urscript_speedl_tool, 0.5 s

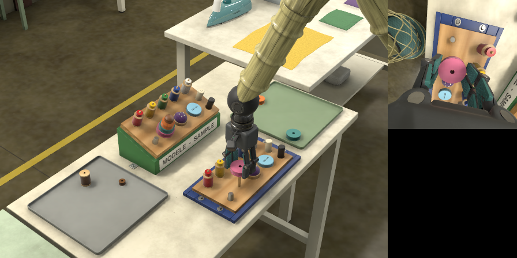R 133 1097 1291, 1 100 0, -72 1 69, 55. Base. Camera 1204, 0 60 80, 100 0 0

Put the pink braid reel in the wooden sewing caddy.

speedl(in_tool([0.001, 0.000, 0.027, 0.01, 0.01, 0.00]), a=5)
rq_move(152)
set_base([0.000, 0.000, 0.000])
